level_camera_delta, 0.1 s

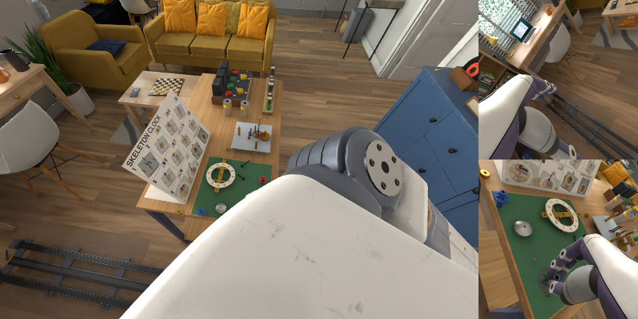R 50 676 238, 0 100 1, -51 -1 86, 3, tips 15 36 124, 24 53 125, 6 54 125, -10 42 57, -22 41 52. L -477 245 113, 0 100 0, 78 0 -62, 96, tips 15 12 123, 21 -106 124, 4 -106 125, -13 -107 122, -28 -104 102. Base. Head -52 55. Camera 767, 0 82 57, 100 0 0

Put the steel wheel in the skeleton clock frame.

R494486531500501500497t501508498i499495498m500496498r500499501l500500500 B500500500
